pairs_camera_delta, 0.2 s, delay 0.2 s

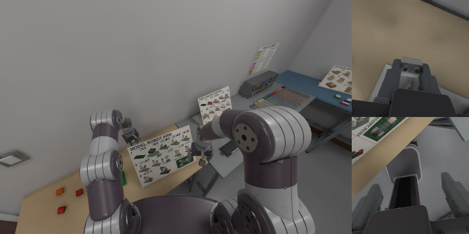R 123 226 637, 0 72 69, 100 -1 1, 94. L -308 197 869, 0 71 70, 73 -48 49, 31. Base. Camera 872, 0 -72 -69

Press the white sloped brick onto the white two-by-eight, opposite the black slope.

R: position x=+0 y=+0 z=+0 rotation rx=+0.1 ry=+0.0 rz=+0.0 | L: position x=-42 y=+13 z=-48 rotation rx=-0.2 ry=-12.2 rz=-12.0 grip=-8 | base forward=+0 left=+0 turn_left=+0.0
